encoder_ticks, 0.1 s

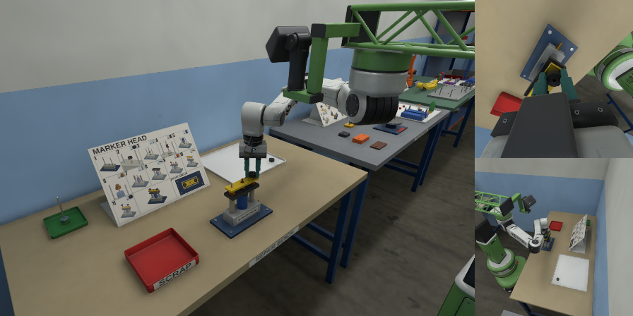R joints 26 87 -102 145 78 -85 158, 606 204 977, 0 0 -100, -62 -79 0, 27. Torso joints 462. Base. Camera -75 765 1484, 72 -52 -45, -59 -81 0
2346,3038,882,3697,2936,1076,3841,27,462,0,0,2048

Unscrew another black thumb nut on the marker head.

2343,3059,878,3698,2944,1095,3646,0,460,0,0,2048
